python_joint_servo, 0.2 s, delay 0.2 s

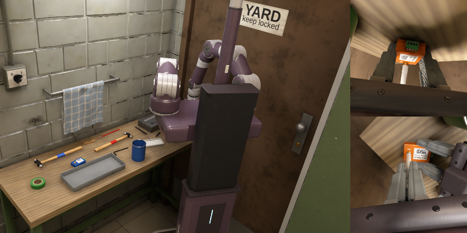R joints -13 50 33 78 0 19 10, 458 -101 104, 0 0 -100, -5 100 0, 7. L joints -15 81 36 32 61 48 -136, 465 -69 19, -14 -63 -76, 98 -21 0, 39. Torso joints 864. Base. Camera -1143 556 1011, 84 -29 -47, -27 -96 11
right.servo_j([-0.220, 0.873, 0.581, 1.355, -0.008, 0.327, 0.177])
right.gripper.move(0.007)
left.servo_j([-0.265, 1.420, 0.631, 0.556, 1.059, 0.830, -2.378])
left.gripper.move(0.039)
torso.move(0.864)
base.move(0.000, 0.000, 0.000)

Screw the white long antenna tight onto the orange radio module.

right.servo_j([-0.221, 0.865, 0.592, 1.357, -0.011, 0.314, 1.076])
right.gripper.move(0.006)
left.servo_j([-0.264, 1.421, 0.628, 0.557, 1.055, 0.832, -2.373])
left.gripper.move(0.029)
